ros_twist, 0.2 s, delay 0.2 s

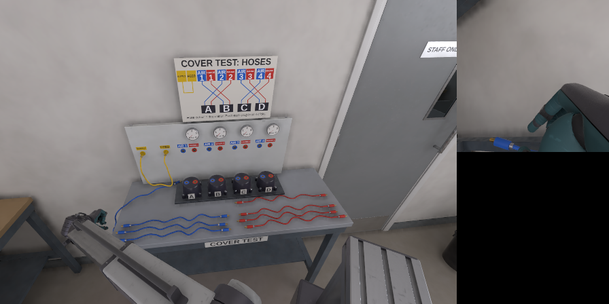R 830 -203 798, -20 -39 -90, 88 -47 1, 7, tips 14 29 121, 15 66 123, 6 36 87, -9 31 78, -19 32 71. Base. Head -64 35. Camera -7 91 1696, 35 -74 -58, -90 -43 0

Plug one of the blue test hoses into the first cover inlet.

twist: {linear: {x: -0.002, y: -0.009, z: -0.027}, angular: {x: 0.03, y: 0.02, z: 0.00}}
gripper: {position: 0.007}
thumb: {thumb_x: 0.000, thumb_y: 0.000, thumb_z: 0.000}
index: {index_x: 0.000, index_y: 0.000, index_z: 0.000}
middle: {middle_x: 0.000, middle_y: 0.000, middle_z: 0.000}
ring: {ring_x: 0.000, ring_y: 0.000, ring_z: 0.000}
little: {little_x: 0.000, little_y: 0.000, little_z: 0.000}
cmd_vel: {linear: {x: 0.000, y: 0.000}, angular: {z: 0.00}}
head: {pan: 0.00, tilt: 0.00}
